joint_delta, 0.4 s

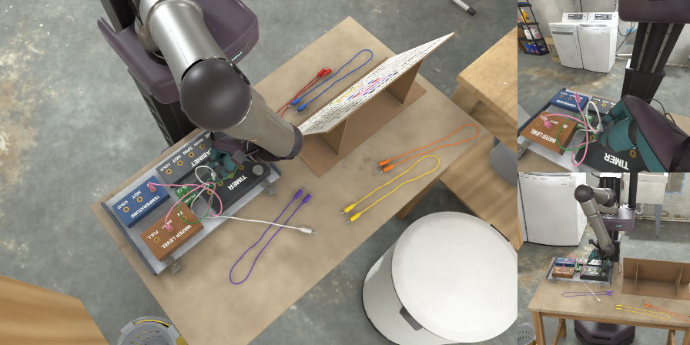R joints 15 67 24 117 -56 64 -110, 265 -88 118, 4 -58 -81, -100 -4 -2, 1, tips 13 35 125, 16 57 126, 7 45 64, -10 42 57, -22 41 52. Torso joints 867. Base. Camera 696 -234 1149, -33 21 -92, 63 77 -5

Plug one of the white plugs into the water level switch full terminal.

R496499505500506503503499t502511497i502489496r499500499l500500500 B500500500
